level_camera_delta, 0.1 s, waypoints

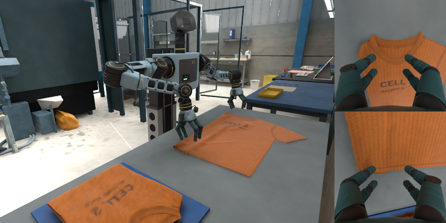R 101 403 854, 15 98 -12, 76 -19 -63, 60, tips 18 -38 131, 19 38 131, -19 38 131, -19 -38 131. L 485 401 1324, 14 98 -12, 76 -19 -62, 59, tips 18 38 131, 19 -37 131, -19 -38 131, -19 38 131. Base. Camera 486, -1 31 95, 100 2 0

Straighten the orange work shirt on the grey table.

R503500498499500500499t500500500i500500500m500500500r500500500 L503501497499500500501t500500500i500499500m500500500r500501500 B500500500
